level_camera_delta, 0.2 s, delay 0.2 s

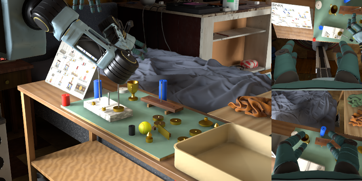R 2 392 1697, 48 62 62, 80 -1 -60, 58, tips 19 -37 131, 19 37 131, -19 37 131, -19 -37 132. L -217 212 1795, 0 100 0, 70 0 -72, 112, tips 19 66 131, 19 -66 131, -19 -66 131, -19 66 131. Base. Camera 654, 0 31 95, 100 0 0

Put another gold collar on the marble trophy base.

R538529451502499499501t500500500i500501500m500501500r500499500 L500500500 B500500500
